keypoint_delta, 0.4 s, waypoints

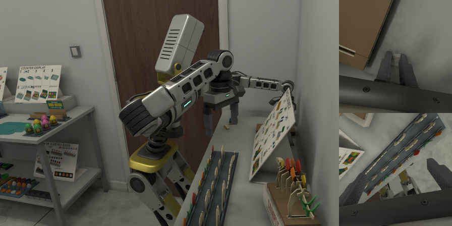R 134 353 801, 0 100 0, -77 0 -64, 110. L 586 637 1410, 0 100 0, 10 0 100, 15. Base. Camera 651, -3 34 94, 100 10 0

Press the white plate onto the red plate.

R500500500 L425459540491500485509500516
